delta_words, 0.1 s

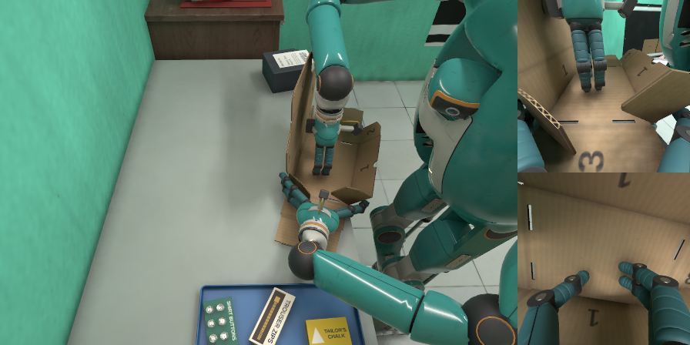R 156 680 626, -1 100 -1, -5 -1 -100, 42, tips 0 -29 146, 12 29 147, -12 29 147. L 158 681 537, 28 26 92, 95 8 -31, 126, tips 0 97 130, 12 -103 128, -12 -96 133. Base. Camera 1500, 0 76 65, 100 0 0

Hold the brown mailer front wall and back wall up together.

R right 1 down 10 away 1 tipaway 1 open 5t500501500i500508502m500503501 L left 7 up 4 near 3 tipnear 1 tipright 1t500488509i500501501m500505503 B500500500
